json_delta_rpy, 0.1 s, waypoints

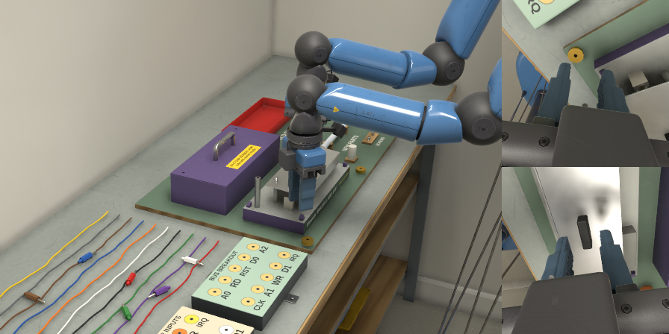R 519 -102 142, 0 0 -100, 87 -50 0, 32. L 556 77 114, 0 0 -100, 34 -94 0, 32. Base. Camera 788 1435 873, -9 -89 -45, -100 8 2

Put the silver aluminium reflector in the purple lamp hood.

{"right": {"position": {"x": -1.1, "y": -0.7, "z": 0.0}, "rotation": {"roll": 0.2, "pitch": -0.1, "yaw": 0.2}}, "left": {"position": {"x": 3.5, "y": -2.2, "z": 5.0}, "rotation": {"roll": -0.1, "pitch": -0.1, "yaw": -14.9}}, "base": {"forward": 0.0, "left": -0.4, "turn_left": 0.0}}
